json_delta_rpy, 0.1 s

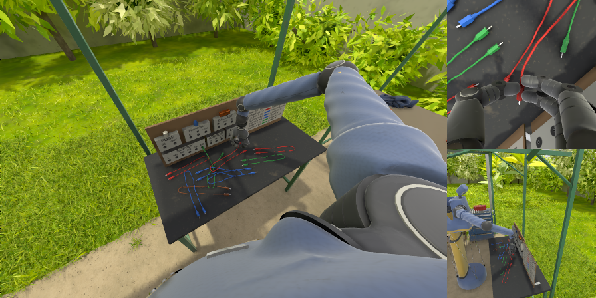R 778 -443 74, 2 0 -100, 75 66 1, 1, tips 0 -14 159, 15 8 160, -15 11 161. Base. Head -23 49. Camera 130 -39 908, 60 -26 -76, -40 -92 0

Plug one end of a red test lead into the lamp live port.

{"arm": {"position": {"x": -0.3, "y": 2.5, "z": 6.6}, "rotation": {"roll": -0.2, "pitch": -0.1, "yaw": 8.7}, "grip": 0.00}}
